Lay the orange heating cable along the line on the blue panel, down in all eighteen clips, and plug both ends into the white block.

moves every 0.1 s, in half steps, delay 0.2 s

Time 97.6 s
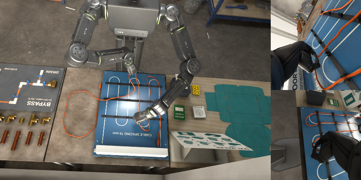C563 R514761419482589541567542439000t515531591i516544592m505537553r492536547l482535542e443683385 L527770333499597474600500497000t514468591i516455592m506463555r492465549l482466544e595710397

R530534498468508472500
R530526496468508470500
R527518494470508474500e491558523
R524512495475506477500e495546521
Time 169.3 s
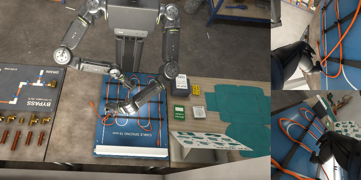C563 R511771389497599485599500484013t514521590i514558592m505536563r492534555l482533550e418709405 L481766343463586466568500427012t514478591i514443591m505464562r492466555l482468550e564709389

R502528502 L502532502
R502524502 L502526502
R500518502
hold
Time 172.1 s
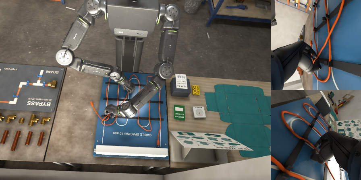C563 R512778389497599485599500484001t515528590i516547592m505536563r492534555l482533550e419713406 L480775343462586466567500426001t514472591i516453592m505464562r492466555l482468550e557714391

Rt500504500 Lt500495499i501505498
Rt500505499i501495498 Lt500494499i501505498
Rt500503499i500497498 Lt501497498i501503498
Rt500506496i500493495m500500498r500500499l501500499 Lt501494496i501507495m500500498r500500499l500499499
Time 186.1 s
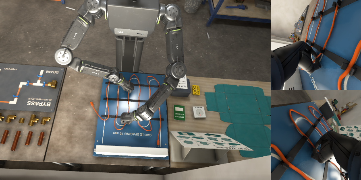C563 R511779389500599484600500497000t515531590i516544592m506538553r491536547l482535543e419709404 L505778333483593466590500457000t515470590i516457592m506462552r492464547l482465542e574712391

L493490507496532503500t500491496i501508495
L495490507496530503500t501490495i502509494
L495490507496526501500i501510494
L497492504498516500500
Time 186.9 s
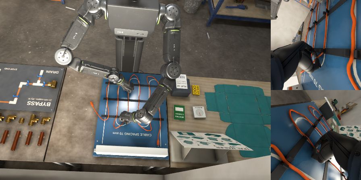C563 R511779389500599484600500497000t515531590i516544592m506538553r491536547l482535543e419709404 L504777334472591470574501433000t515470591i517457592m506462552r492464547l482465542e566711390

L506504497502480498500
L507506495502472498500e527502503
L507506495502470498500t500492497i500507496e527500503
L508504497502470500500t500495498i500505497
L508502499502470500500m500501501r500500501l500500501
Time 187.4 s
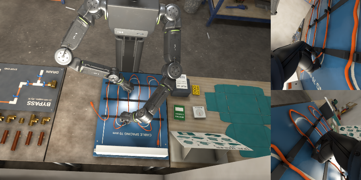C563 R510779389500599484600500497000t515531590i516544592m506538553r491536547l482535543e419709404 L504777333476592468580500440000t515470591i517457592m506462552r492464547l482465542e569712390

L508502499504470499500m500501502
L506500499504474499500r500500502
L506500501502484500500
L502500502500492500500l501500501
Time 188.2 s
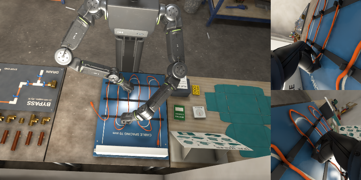C563 R510779389500599484600500497000t515531590i516544592m506538553r491536547l482535543e419709404 L506778332485593465593501463000t515470591i516456592m506463554r492464549l482465544e576712391

Lt500496498i501502498m500500501r500501501l500501501
Lt499503499i499493499m500501504r500501504l500501502
Lt499508500i498487499m500501507l500501503
Lt499510501i498487500m500501506r500501503l500501505
Lt500507500m499500505r500500502
Lt500503500i500497500
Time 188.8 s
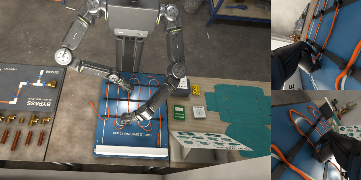C563 R510779389500599484600500497000t515531590i516544592m506538553r491536547l482535543e419709404 L506779332485593465593501463005t514474590i515448591m506464559r492465552l482466546e576712391

Lr500500502
hold
L503496504
L503492506r500501501
L505482507500498500500
L505472509500496500500
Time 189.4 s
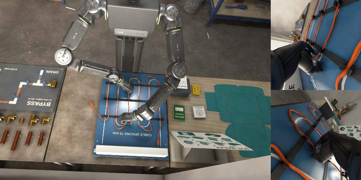C563 R510779389500599484600500497000t515531590i516544592m506538553r491536547l482535543e419709404 L506778332485593465593501463013t514479590i515442591m505464562r492466554l482467550e576712391

L506464511500494500500
L508460515500490500500
L515452524504486499500
L522442531506484499500e559458500
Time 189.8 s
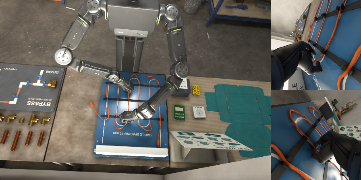C563 R510779389500599484600500497000t515531590i516544592m506538553r491536547l482535543e419709404 L507774333486593465594501465013t514479590i515442591m505464562r492466555l482467550e580710391

L529440538508482497500
L532444540508482497500
L529454536508482499500
L522464529508486499500
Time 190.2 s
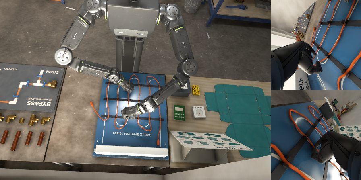C563 R510779389500599484600500497000t515531590i516544592m506538553r491536547l482535543e419709404 L511765338490593466597500474013t514479590i515442591m505464562r492466555l482467550e590703391

L513478519
hold
hold
hold
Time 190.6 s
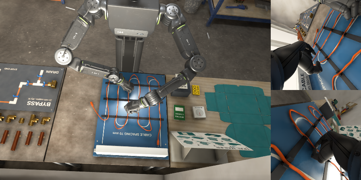C563 R511779389500599484600500497000t515531590i516544592m506538553r491536547l482535543e419709404 L515759343494595469599500483013t514479590i515442591m505464562r492466555l482467550e598698393

hold
Rt500505497i501496496m500500502r500500501l500500501
Rt500497499i500506499m500499506r500499505l501497503
Rt499491501i498512500l501498506
Rt499490502i498513501r500499507 L501498504
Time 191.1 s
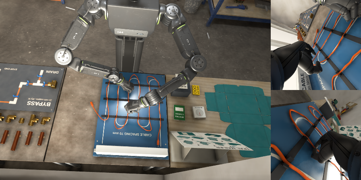C563 R510779389500599484600500497000t515531590i516544591m506537554r491536547l481535543e419709404 L515758344494595469599500483013t514479590i515442591m505464562r492466555l482467550e598698393

Rt499492501i498512501m499500505
Rt500494501i499509501r500499503
Rt500496500i499507501l500500501
Rm500500501
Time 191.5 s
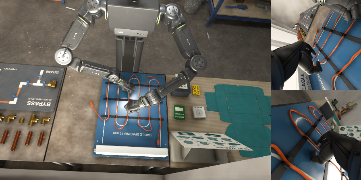C563 R510779389500599484600500497011t514522590i514557591m505536560r491534555l482533549e419709404 L515758344494595469599500483013t514479590i515442591m505464562r492466555l482467550e598698393

R500498502t500502499i500499500
R500492502t501507498i501494499m500500498r500500498l500500499
R500474502t501510497i501491497m500500497l501500498
R498452500500502500500i501492498r500500497e490472489
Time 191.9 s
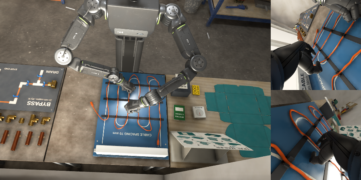C563 R510779389500599485600500497014t514521590i514559591m505536562r491534555l482533550e418709404 L515758344494595470599500483013t514479590i515442591m505464562r492466555l482467550e598698393

R487438492502516500500t500496502i500502502m500500502r500500502l500500501e477468497
R472436484506532499500i499505503m500500502r500500502
R456448474510548499500
R447458469512556496500m500500501
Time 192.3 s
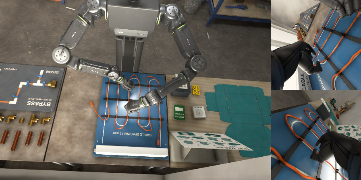C563 R509771388499599485600500492006t515527589i515554590m505536561r491533554l482533549e417706403 L515758344494595470599501483013t514479590i515442591m505464562r492466555l482467550e598698393

R443466465512562496500 L497500508
R443466465511562494500 L496500517502500498500
R443474465509562495500 L496500529
R443484465509562493500 L493500537504500499500
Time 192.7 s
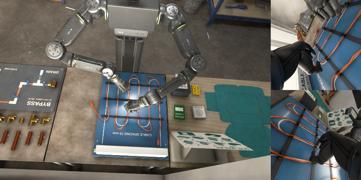C563 R500764383497600493591500459012t515522591i514557592m505536562r491534555l482533550e409704409 L515758344494595470599500483013t514479590i515442591m505464562r492466555l482467550e598698393

R443494465509564493500 L490502548504500499500
R443498467509564493500 L489502556504500499500
R443498465507564491500e479502527 L488502560506500499500
R441500465505562491500 L488502560
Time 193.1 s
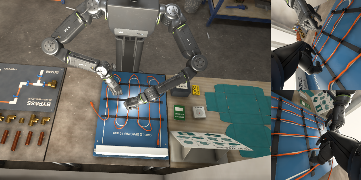C563 R490761377500600500569500428012t515522591i514557592m505536562r491534555l482533550e403704415 L514759351495596471599500483013t514479590i515442591m505464562r492466555l482467550e600698394

R443500467505562489500 L488502560506500499500
R443500467505562489500 L488502560506500499500e506498503
R443500467503564490500 L488502560506500499500
R443500467501564490500 L488502560506500499500
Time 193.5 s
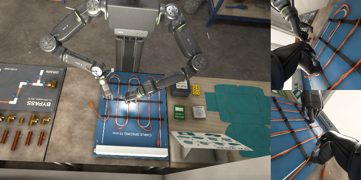C563 R480761370507600503537500407012t515522591i514557592m505536562r491534555l482533550e400705420 L512759361496597474599500483013t514479590i515442591m505464562r492466555l482467550e602699395

R445500467500564488500 L488500558506500499500
R445500469500562488500 L488500558506500499500
R445500467498562488500 L488502558
R443500469496562488500e501504504 L488502560506500499500
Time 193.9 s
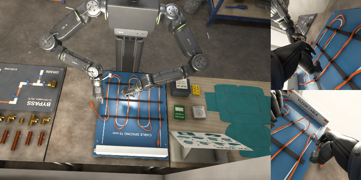C563 R470761364515599500499500400012t515522591i514557592m505536562r491534555l482533550e398706424 L509760371496597477599500483013t514479590i515442591m505464562r492466555l482467550e602699396

R445506469495564491500 L490502558
R447516469495562491500 L489502556506500499500
R458532475495548493500 L488502562506500499500
R472542484497532494500 L485502571506500499500
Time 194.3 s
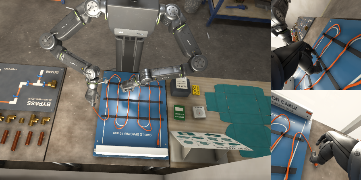C563 R460762358521597492461500408012t515522591i514557592m505536562r491534555l482533550e397707426 L507760381497598480599500483013t514479590i515442591m505464562r492466555l482467550e602701397

R487542494498516498500 L485502571506500499500
R496534501 L490502558
R500520502 L495502535504500499500
L498500516
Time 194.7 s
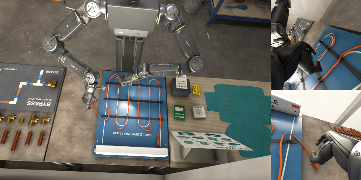C563 R456769355522597486445500417012t515522591i514557592m505536562r491534555l482533550e400711426 L505761393497599484599500484013t514479590i515442591m505464562r492466555l482467550e602705398

R500502502500500500500
hold
hold
L480500503498504500500
R502498502 L458502502498508500500
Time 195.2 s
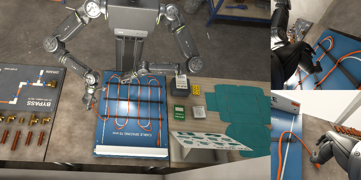C563 R456771355522597486444500417012t515522591i514557592m505536562r491534555l482533550e400713427 L504761396498599485599500484013t514479590i515442591m505464562r492466555l482467550e601707399

L428506502498512500500
L409512502496514501500e410514463
R502502500 L396516504496514501500
R504504499 L396522504496514503500
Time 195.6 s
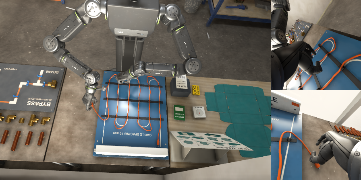C563 R456771355522597486444500417012t515522591i514557592m505536562r491534555l482533550e400713427 L498762396497599484598500480013t514479590i515442591m505464562r492466555l482467550e595708396

R506510499 L409530502496512503500
R506518499 L432540503496510503500
R504528499 L460548503
R504534501 L484550502498504502500
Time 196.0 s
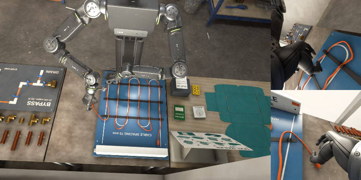C563 R456772354522597486444500417012t515522591i514557592m505536562r491534555l482533550e401713426 L480766396495598483596500472013t514479590i515442591m505464562r492466555l482467550e577712391

R504534501 L498544502
R502530502 L502536502
R500528502 L502530502
R500524502e507504495 L502524502
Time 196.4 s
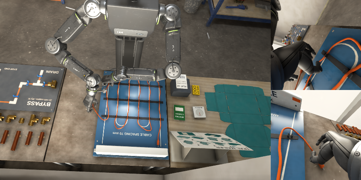C563 R456777354522597486444500417012t515522591i514557592m505536562r491534555l482533550e403716426 L475774396494598482595500468013t514479590i515442591m505464562r492466555l482467550e571715393

R502516502 L502516502
R502506502
hold
hold
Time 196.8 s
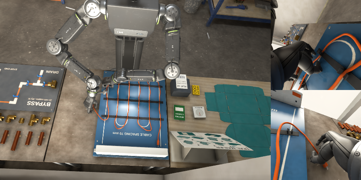C563 R456782354522597486444500417012t515522591i514557592m505536562r491534555l482533550e404717426 L475779396494598482595500468013t514479590i515442591m505464562r492466555l482467550e571717394

L502502502
L502504502i499500501
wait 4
R502498500 Li499500502
hold
hold
hold
Rt500505500i501495500 Lt500495500i500505501
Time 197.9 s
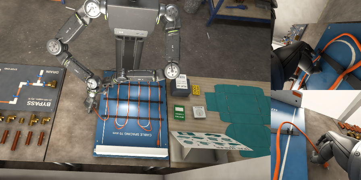C563 R456782354522597486444500417012t515522591i514557592m505536562r491534555l482533550e404717426 L475779396493598482595501468012t514479590i514443591m505464562r492466555l482467550e571718394

R502498502
Ri501495500
Ri500495500 Li501505500
Rt500501500i500495500 Lt501499500i501505500
Rt500501500i500495500 Lt500499500
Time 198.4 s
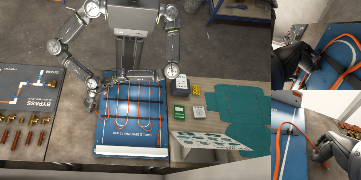C563 R456782354522597486444500417005t515526591i515552592m505536562r491534555l482533550e404717426 L474779396493598482595501468006t514474590i515447591m505464562r492466555l482467550e571718394

Rt500502500i501495500 Lt500498500i500504501
Rt500503500i501495500 Lt500498500i500504501
Rt500504499i501495499 Lt500497500
Rt500504500i501495499 Lt500497500i500504501
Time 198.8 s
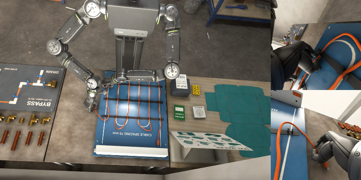C563 R456782354522597486444500417001t515528591i516547592m505536562r491534555l482533550e404717426 L475779396494598482595500468002t514472590i516451591m505464562r492466555l482467550e571718394

Rt500505499i500495498 Lt500496501i500504501
Ri500495498
Rt500501499i500498499 Lt500496500i500504500
Rt501504498i501495497m500500499 Lt501495500
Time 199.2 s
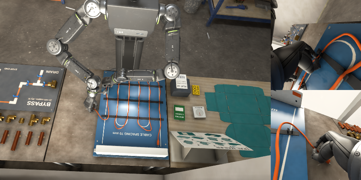C563 R456782354522597486444500417000t514530591i516544593m505536562r491534555l482533550e404717426 L474779396494598482595500468000t514470591i516455591m505464562r492466555l482467550e570718394

Rt501508496i502492495m500500497r500500498l501500498 Li501505499
Rt501510494i502490493 Lt501498498i501502499
Rm500500497r500500497 Lt501495497i501506497m500500498r500500499l500500499
Rm500500497l501500498 Lt501492495i501509495m501500497r500500497l501500498
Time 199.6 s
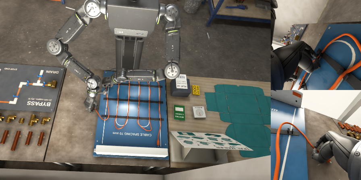C563 R456782354522597486444500417000t514530591i516544592m505536560r491534554l482533549e404717426 L475779396494598482595500468000t514469591i516455592m505464562r492466555l482467550e571718394

Rt501510495r500500498 Lt501491495
Rm500500497r500500498l500500498 Lm500500497l501500498
R502498502r500500498l500500498 Lm500500497r500500498l500500498
Rm500500497r500500498 Li496506496r500500498
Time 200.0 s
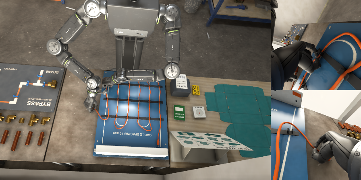C563 R456782354522597486444500417000t514530591i516544592m505536557r492533552l483533547e404717426 L474779395493598482595501469000t516469590i521457591m506464560r492466553l482467548e571717394

Rr500500498l500501498 Lm500500497r500500498l500500498
Rr500501498 Lr500500498
Rm500501499 Li500508496m500500497r500500498l500499498
Rm500501499r500501499l500501499 Lr500499498
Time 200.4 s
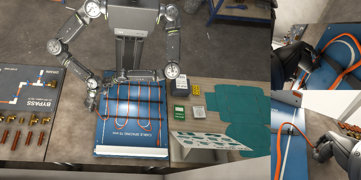C563 R457782354522597486444500417000t514530591i516544592m505536554r492533550l482534544e404717426 L475779396493598482595501468000t515469590i517456591m505464556r492467551l482467546e571718394

Rr500501499 Lm500499498l500499498
Rm500501499
R500492500500498502500r500501499 L502498500500498498500r500499499l500499499
R496474499500494502500 L502482500500494500500m500499499
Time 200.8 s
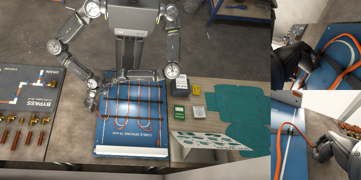C563 R457782354522597486444500417000t514530591i516544592m505537553r492535548l482535543e404717426 L475779396494598482595500468000t514469590i516456591m505463553r492466548l482466544e571718394

R489456493503486504500r500501499 L500468500498492500500
R482448488503476506500 L501462504498490500500t501491496i501507496r499499499
R476450483503464508500 L503470508500490500500t501494497i501505497
R471458476505452509500 L504480512502490500500t501495498i501503498m500500501
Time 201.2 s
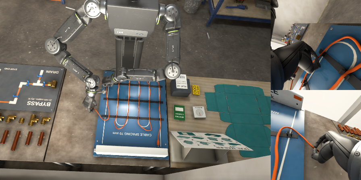C563 R455777353521597488449500414000t515530591i516544592m505538553r492536547l482535543e402715426 L475776396494598482596500472000t514469591i516456592m505462552r492465548l482465543e571717394

R469466468505444509500 L504488514502492500500r500500501
R473474461503440510500 L504492518502494500500i501504498m500501502l500500501
R479480460500440512500 L502494518502494500500
R489484461498440512500 L502496518502494500500
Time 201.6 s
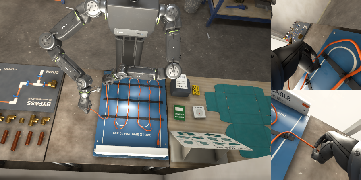C563 R450771349518598496475501403000t515530591i516544592m505538553r492536547l482535543e397707426 L475772397496598482597500477000t514469591i516455592m505462553r491465548l482465543e572718394

R497488460496440515500e506468467 L502496518502492500500
R505492459494440515500 L504496518l501501500
R510492456492442517500 L504496516500492500500
R515494458490442517500 L504498516500494500500
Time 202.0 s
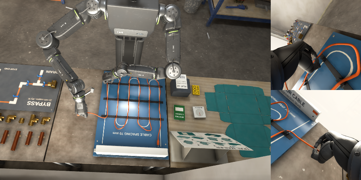C563 R448769342511599501512499401000t515530591i516544592m505538553r492536547l482535543e396701422 L475772400497599483598500481000t514469591i516455592m505463554r491465548l481465544e573719396

R517494457490442519500 L502498518502494500500
R519494459490442519500 L504498518502494500500
R521494461490442519500 L504498516502494500500
R523494463490440519500 L504498518500492500500t501494497i501505497
